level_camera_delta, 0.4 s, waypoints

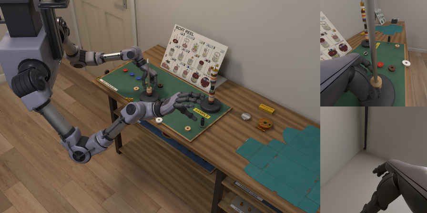R 129 874 992, 92 18 -35, 17 -98 -8, 96, tips 15 -12 123, 26 105 124, 5 106 125, -16 106 122, -40 102 103. L -82 1274 1634, -10 87 -48, -99 -7 8, 21, tips 14 -22 124, 23 -70 126, 5 -45 63, -12 -43 55, -28 -40 51. Base. Camera 1369, -1 66 75, 100 1 0

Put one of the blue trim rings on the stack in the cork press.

Ri500500500r500500500 L502499508500500500507t501505500i501494500m500501509r500502509l501502506 B500500500
